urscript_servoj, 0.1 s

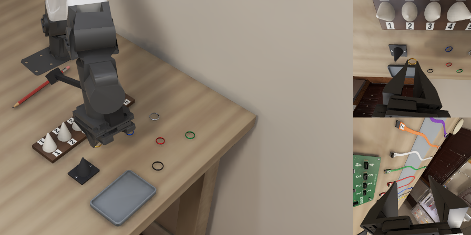R joints -15 -43 145 34 77 37, 298 -299 112, 71 3 -70, 51 67 55, 75. L joints 26 16 100 53 95 20, 375 149 60, 23 -1 -97, 8 100 1, 19. Camera 985 -317 897, -47 53 -71, 69 72 8
servoj([-0.2638, -0.7539, 2.5382, 0.5864, 1.3498, 0.6543]) # right
rq_move(0) # right
servoj([0.4475, 0.2735, 1.7408, 0.9176, 1.6601, 0.3552]) # left
rq_move(190) # left

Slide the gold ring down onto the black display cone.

servoj([0.4879, 0.2865, 1.6256, 0.9912, 1.6481, 0.2785]) # left
rq_move(199) # left
